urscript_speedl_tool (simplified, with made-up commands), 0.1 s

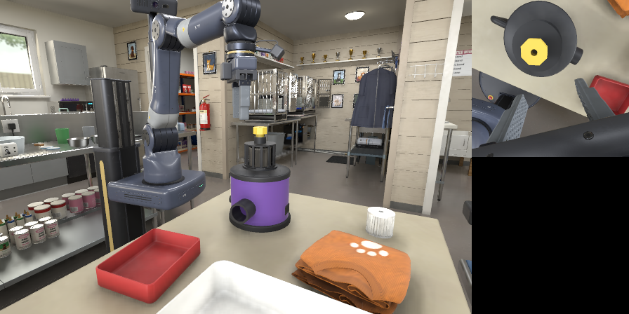R 11 25 613, -1 100 0, 21 0 -98, 64. Base. Camera 299, 0 21 98, 100 1 0

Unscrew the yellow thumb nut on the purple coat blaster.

speedl(in_tool([0.147, -0.027, -0.005, 0.04, -0.04, 1.12]), a=5)
rq_move(106)
set_base([0.000, 0.000, 0.00])
